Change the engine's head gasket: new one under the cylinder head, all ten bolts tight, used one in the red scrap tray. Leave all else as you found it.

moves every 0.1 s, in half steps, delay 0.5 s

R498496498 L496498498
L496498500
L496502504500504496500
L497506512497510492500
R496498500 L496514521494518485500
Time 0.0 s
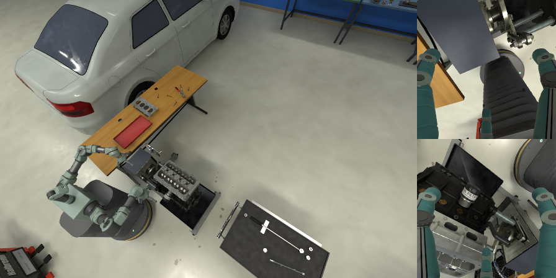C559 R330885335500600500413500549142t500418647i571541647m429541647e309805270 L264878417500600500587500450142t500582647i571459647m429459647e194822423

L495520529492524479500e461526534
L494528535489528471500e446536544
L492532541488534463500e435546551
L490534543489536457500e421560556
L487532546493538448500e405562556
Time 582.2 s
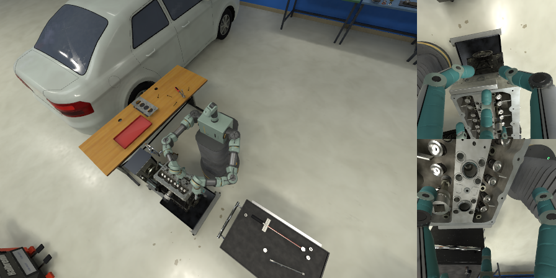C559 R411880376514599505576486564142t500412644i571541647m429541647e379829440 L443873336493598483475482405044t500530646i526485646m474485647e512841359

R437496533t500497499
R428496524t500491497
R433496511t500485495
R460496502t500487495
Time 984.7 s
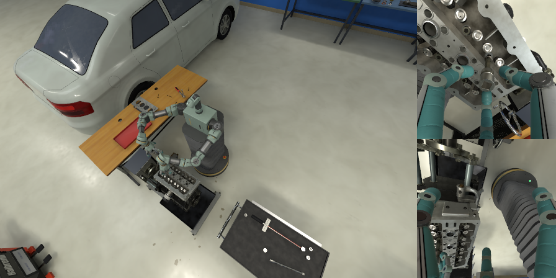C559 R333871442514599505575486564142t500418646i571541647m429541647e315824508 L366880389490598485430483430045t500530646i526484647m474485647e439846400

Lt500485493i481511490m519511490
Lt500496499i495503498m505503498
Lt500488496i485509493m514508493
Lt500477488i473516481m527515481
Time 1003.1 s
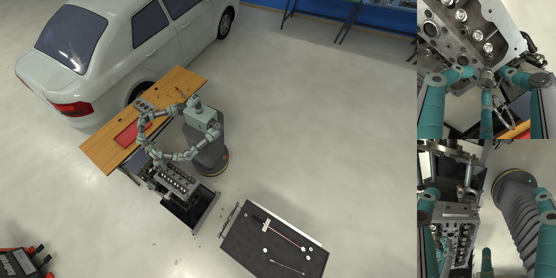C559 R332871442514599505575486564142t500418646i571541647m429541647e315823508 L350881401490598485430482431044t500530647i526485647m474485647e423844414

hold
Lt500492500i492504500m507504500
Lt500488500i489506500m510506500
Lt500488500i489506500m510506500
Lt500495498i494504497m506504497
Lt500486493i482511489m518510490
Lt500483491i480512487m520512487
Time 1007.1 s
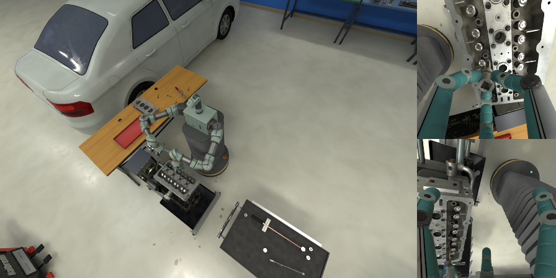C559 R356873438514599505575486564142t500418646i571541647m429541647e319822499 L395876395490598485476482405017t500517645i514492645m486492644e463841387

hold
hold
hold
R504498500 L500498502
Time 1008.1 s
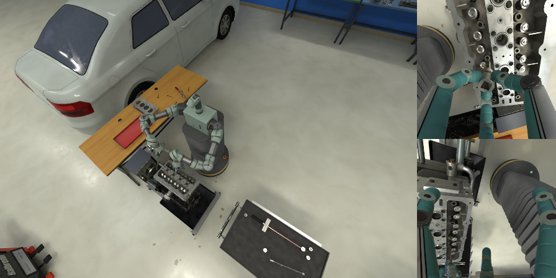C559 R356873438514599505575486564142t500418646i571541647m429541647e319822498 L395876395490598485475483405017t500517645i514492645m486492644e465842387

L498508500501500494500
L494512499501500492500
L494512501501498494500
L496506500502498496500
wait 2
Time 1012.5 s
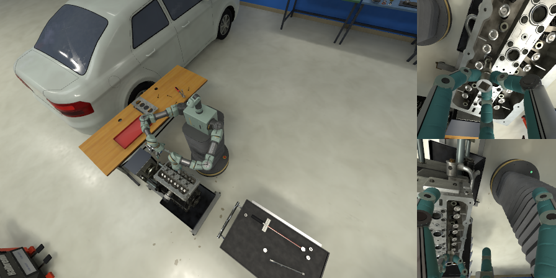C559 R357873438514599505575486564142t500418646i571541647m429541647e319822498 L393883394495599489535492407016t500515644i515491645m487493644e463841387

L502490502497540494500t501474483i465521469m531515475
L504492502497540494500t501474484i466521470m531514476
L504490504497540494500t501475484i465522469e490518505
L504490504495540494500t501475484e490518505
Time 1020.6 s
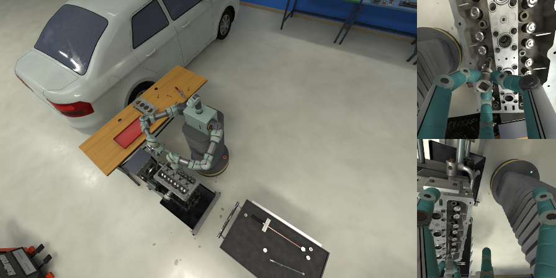C559 R357873438514599505575486564142t500418646i571541647m429541647e319822498 L393881394499600491475491404016t500515645i516491645m487492645e461842388

L502502500500482502500t502485492
L504502498500480504500t502485492
L504502498502480504500t502485492i468517476
L504502500502480504500t502485492
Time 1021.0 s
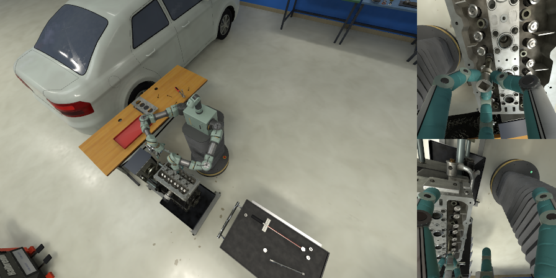C559 R357873438514599505575486564142t500418646i571541647m429541647e319822498 L393883393497600492475491404016t500515645i516491645m487492645e462843388

L504502500502480502500t502485491
L504502502502480502500t502485491i467516475
L504502502502480504500t502485492
L502500502502480504500t502484492i466517474m526507484
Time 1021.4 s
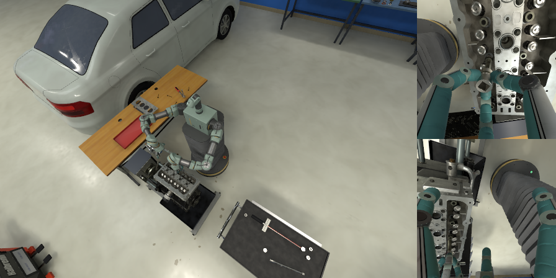C559 R357873438514599505575486564142t500418646i571541647m429541647e319822498 L393883393497600492484491402016t500515645i516492645m488491645e462843388

L500500500500480504500t502483491i465518472m527508482
L500500500500480504500t503483490
L500500498502478504500t503483491m527508483
L504500496502478502500t503484491i465517473
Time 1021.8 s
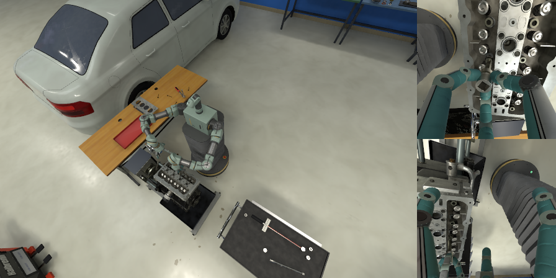C559 R357873438514599505575486564142t500418646i571541647m429541647e319822498 L393883394496600493497493400016t500515644i516491645m488491645e463842387

L504500496502478502500t503484491e504506500
L506500497502480502500t503484491m526507483
L506502501502480504500t503484491
L507502505502480504500t503484491
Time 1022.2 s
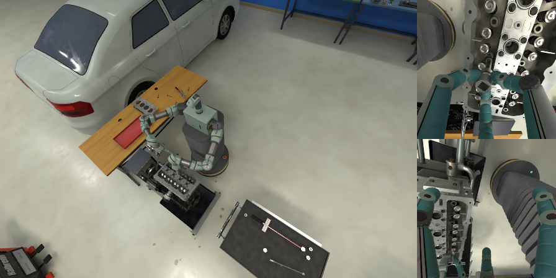C559 R357873438514599505575486564142t500418646i571541647m429541647e319822498 L393883394494600493509494401016t500515644i516491645m488491644e464841387

L505502506500480504500t503484491
L500500504500480504500t503484491m526508483
L496500500500480502500t503484491
L496500498502478502500t503484491
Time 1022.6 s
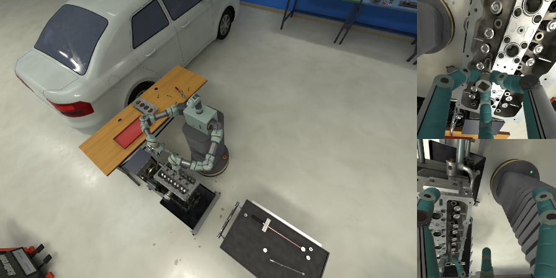C559 R357873438514599505575486564142t500418646i571541647m429541647e319822498 L393883393494600494520495402016t500515644i516491645m488491644e464841387

L500502498502474504500t503484491
L506506497503470506500t503484491i465516473
L508510495503464506500t503484491
L506512497505460506500t503484491e508514499
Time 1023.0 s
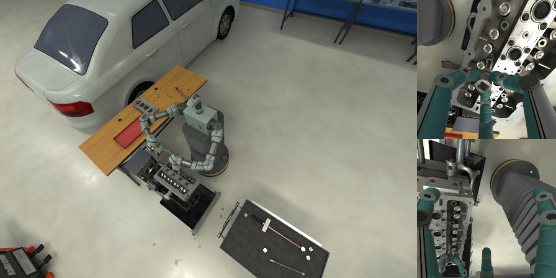C559 R357873438514599505575486564142t500418646i571541647m429541647e319822498 L393883394492600494531497405016t500515644i516491645m488491644e465841386

L504512496502470504500t503484491i464516472m527508483
Lt503483491m527509483
L502510496t503483491i463517471m527510482
L502510498500498500500t503483491
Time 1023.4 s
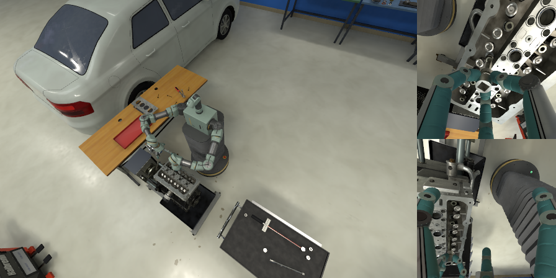C559 R357873438514599505575486564142t500418646i571541647m429541647e319822498 L393883394491599494547499412016t500515644i516491645m488491644e467840386

Lt503483491i463516471
Lt503483490
L504504498t503483490
L504498500t503483491
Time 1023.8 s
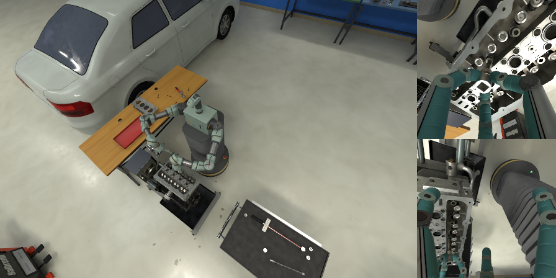C559 R357873438514599505575486564142t500418646i571541647m429541647e319822498 L393883393489599494560502420016t500514644i516491645m489490644e467840386

L504492500t503483490m527511481
L504488502500502500500t503483490
L504486502498514498500t503483490
L502486504496528496500t503483490
L502488504495540494500t503483490
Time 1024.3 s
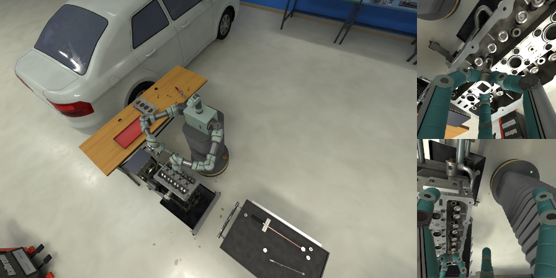C559 R357873438514599505575486564142t500418646i571541647m429541647e319822498 L393884393489599494561502420016t500514644i516491644m489490644e467840386

L500490504495542492500t503483490
L500492504495542492500t503483490i463515471
L500494504495542494500t503483490m527511481
L502494504495544494500t503483490
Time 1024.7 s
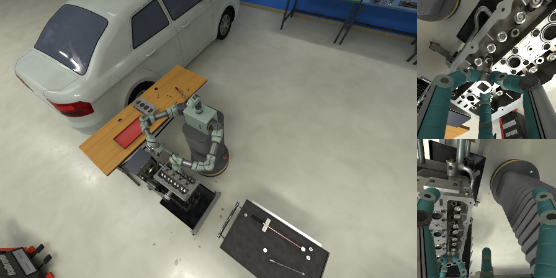C559 R356873438514599505575486564142t500418646i571541647m429541647e319822498 L393882393490599495557501418016t500515644i516491644m488490644e467839386

L502494504495544494500t503483490
L502490504495542494500t503483490m528511481
L502490504495542494500t503483490e485512506
L502490504495542492500t503483490
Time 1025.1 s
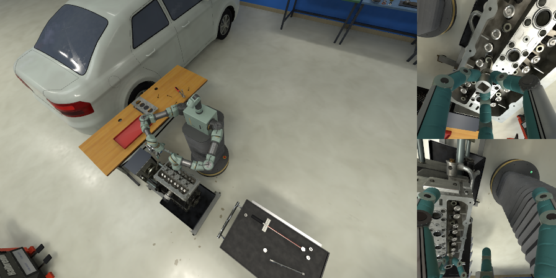C559 R357873438514599505575486564142t500418646i571541647m429541647e319822498 L393881393492600494538497408016t500515644i516491644m488490644e466839386

L502494502495542492500t503483490
L502492502495542492500t503483490
L502492502497540494500t503483490
L502494502498528496500t503483490
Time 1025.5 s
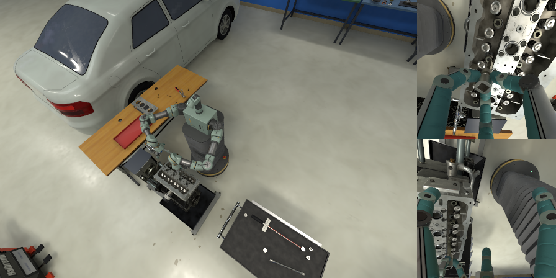C559 R357873438514599505575486564142t500418646i571541647m429541647e319822498 L393881394494600493513494401016t500515644i515491644m488491644e464839387

L502496502t503483490
Lt503483490
Lt503483490
L502496502500500500500t503483490
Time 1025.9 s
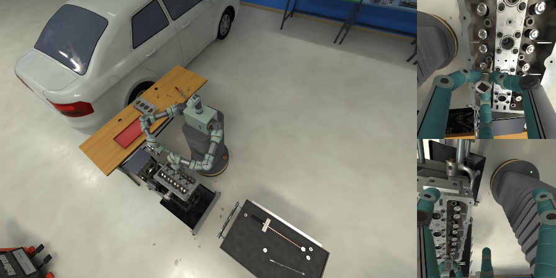C559 R357873438514599505575486564142t500418646i571541647m429541647e319822498 L393880394496600492487491401016t500515644i515491644m488491644e462840387

Lt503483490
L500500502506500495500t503483490
L500502500511500491500t503483490
L500502500511500491500t503483490
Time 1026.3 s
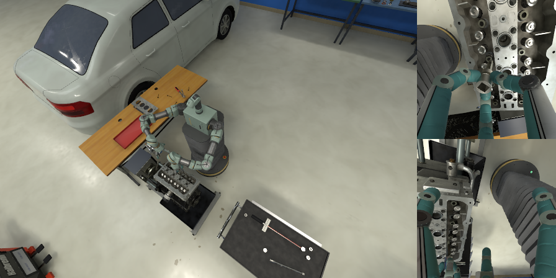C559 R357873438514599505575486564142t500418646i571541647m429541647e319822498 L393879394497600491475491404016t500515644i515491644m488491644e462840387

Lt503483490
Lt503483490
Lt503483490
Lt503483490
Lt503483490
L502504502498500500500t503483490
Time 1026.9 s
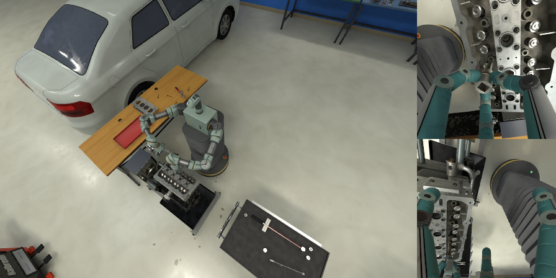C559 R357873438514599505575486564142t500418646i571541647m429541647e319822498 L393880394501600496475497403016t500515644i515491644m488491644e460840388

L502510500t503483490
L502514500498500498500t503483490
L502512498t503483490
L502508500t503483490i463515471
L502506502500498500500t503483490
L502502502500492502500t503483490m528511480
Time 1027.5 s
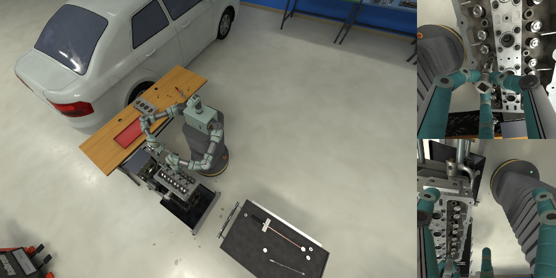C559 R357873438514599505575486564142t500418646i571541647m429541647e319822498 L393881394502600496475497403016t500515644i515491644m488491644e460840388

L500500500500486504500t503483490
L502500500500482504500t503483491m529512480
L502500500502480504500t503483490i463517469m530512479
L504500500502480502500t503483491
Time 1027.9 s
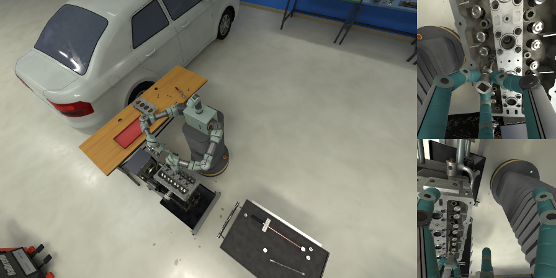C559 R357873438514599505575486564142t500418646i571541647m429541647e319822498 L393883393503600496475497403016t500515644i515490644m488491644e460841388

L504500500502480502500t503483491i463517470e500512502
L504500502502480504500t503483490
L504500504502480504500t503483490
L504500504502480504500t503483490i464517471m530511479
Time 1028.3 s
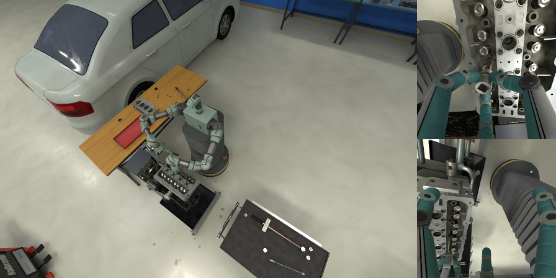C559 R357873438514599505575486564142t500418646i571541647m429541647e319822498 L393883393501600496482496402016t500514644i514489644m487491645e460842388

L502500504502480504500t503483490i464517470
L500500502502480504500t503483490i463518469
L498500500500480504500t503483490m531511478
L500500498500480502500t503483490i463518468
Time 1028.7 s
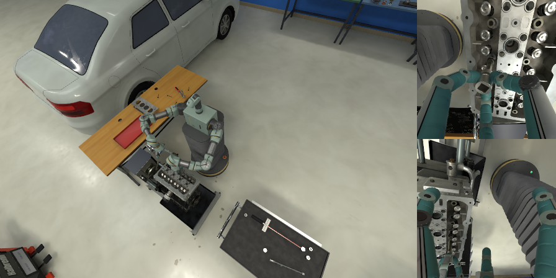C559 R357873438514599505575486564142t500418646i571541647m429541647e319822498 L393883393500600498496498400016t500514644i514489644m487491645e461842388

L502498496502480502500t503483490i463518469
L504500498502480504500t503483490
L506500499502480504500t503482490m532511477
L508500503502480504500t503482490
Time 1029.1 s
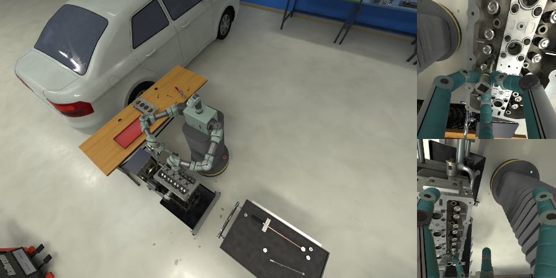C559 R357873438514599505575486564142t500418646i571541647m429541647e319822498 L393883394498600499506499400016t500514644i514489644m487491645e462842388

L506500503502480504500t503483490
L503500506502480504500t503483490
L499500506500480504500t503483490
L496500502502480502500t503483490
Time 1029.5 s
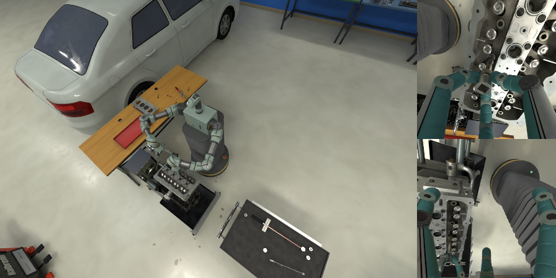C559 R357873438514599505575486564142t500418646i571541647m429541647e319822498 L393883393497600499518500402016t500514644i514489644m487491645e463841387

L496500500502480504500t503483490
L500502498502476504500t503483490
L504506500503470506500t503483491
L506508497505464506500t503483491i464519470
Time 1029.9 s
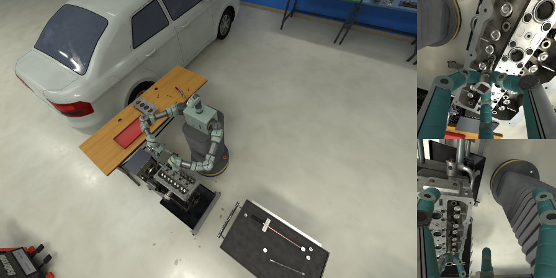C559 R357873438514599505575486564142t500418646i571541647m429541647e319822498 L394884393495600500530502405016t500514644i514489644m487491644e465841387

L506512497505460506500t503483491
L504512498504470504500t503483491
Lt503483491
Lt503483491
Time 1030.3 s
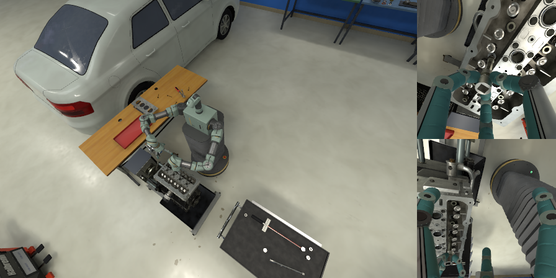C559 R357873438514599505575486564142t500418646i571541647m429541647e319822498 L393884393493600500542503409016t500514644i514489644m487491645e465841386

Lt503483491
L502508502500500500500t503483491i462520466
Lt503483490i466519470m528516478
Lt503483490i468519472
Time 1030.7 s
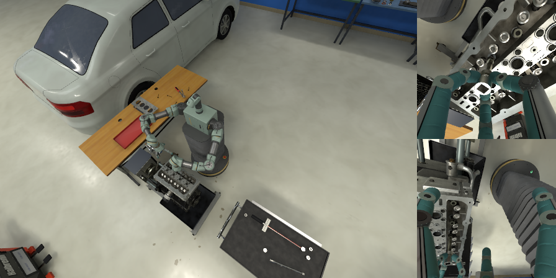C559 R357873438514599505575486564142t500418646i571541647m429541647e319822498 L393884393490599501559507420016t500514644i515490644m488490644e468840386

Lt503483491i469518474m527516480
L502500504t503483491i468518473
L502496504t503482490i467519470
L502494504t503482490m526516479
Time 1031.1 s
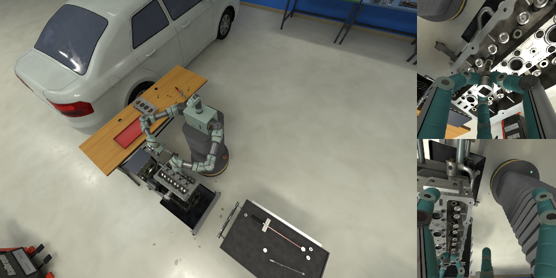C559 R357873438514599505575486564142t500418646i571541647m429541647e319822498 L393884392490599501560507420015t500514644i511489643m490487644e468840386

L502492504t503482490i468519472
L502490504t503481490i469518473m526516480
Lt503481489
Lt503480489i470518474
